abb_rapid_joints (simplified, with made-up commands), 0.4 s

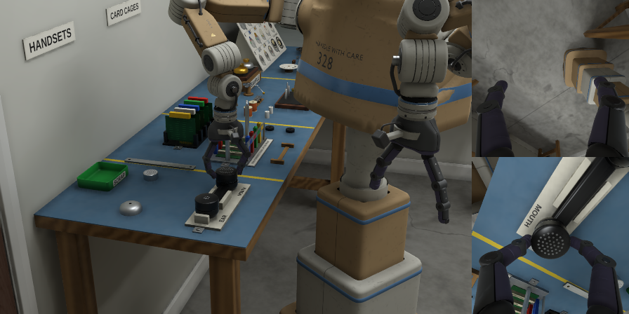R joints 101 23 -126 120 -57 -6 -159, 303 -205 61, 0 0 -100, 95 -32 0, 50, tips 0 -33 146, 0 34 146. L joints -31 134 27 103 -69 32 -138, 360 435 266, 0 0 -100, 0 -100 0, 126, tips 0 75 146, 0 -74 147. Torso joints 627. Base. Camera 1124 1047 754, -52 -76 -40, -82 57 -2
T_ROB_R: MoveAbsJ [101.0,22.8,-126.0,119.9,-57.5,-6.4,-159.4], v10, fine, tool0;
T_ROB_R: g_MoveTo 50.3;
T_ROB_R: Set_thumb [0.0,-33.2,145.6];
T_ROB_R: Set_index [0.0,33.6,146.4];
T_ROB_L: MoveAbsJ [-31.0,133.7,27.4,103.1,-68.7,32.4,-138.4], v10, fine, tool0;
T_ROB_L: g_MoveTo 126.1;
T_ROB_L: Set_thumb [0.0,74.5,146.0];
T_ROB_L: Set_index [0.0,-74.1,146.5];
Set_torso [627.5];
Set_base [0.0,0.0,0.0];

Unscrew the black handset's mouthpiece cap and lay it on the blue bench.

T_ROB_R: MoveAbsJ [102.2,22.9,-125.6,120.8,-57.9,-5.4,-160.8], v20, fine, tool0;
T_ROB_R: g_MoveTo 35.7;
T_ROB_R: Set_thumb [0.0,-7.9,137.9];
T_ROB_R: Set_index [0.0,-3.2,132.7];
Set_base [0.1,0.0,0.0];
